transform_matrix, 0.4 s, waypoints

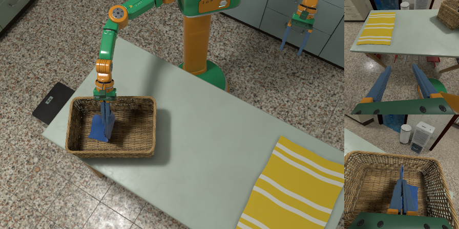R 466 -533 953, 61 -23 -76, -29 -96 6, 3. L 382 245 1038, 52 -38 -77, -58 -81 0, 60. Camera 1056 -362 2274, -39 6 -92, 23 97 -3
right matrix: 0.737 -0.288 0.611 0.466 -0.182 -0.956 -0.231 -0.533 0.651 0.059 -0.757 0.953; gripper: 0.003
left matrix: 0.624 -0.584 0.520 0.382 -0.447 -0.812 -0.375 0.245 0.641 0.002 -0.767 1.038; gripper: 0.060

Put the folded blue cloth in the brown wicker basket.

right matrix: 0.780 -0.272 0.564 0.504 -0.226 -0.962 -0.152 -0.455 0.584 -0.009 -0.812 0.869; gripper: 0.000
left matrix: 0.624 -0.583 0.520 0.382 -0.447 -0.812 -0.375 0.245 0.641 0.001 -0.767 1.038
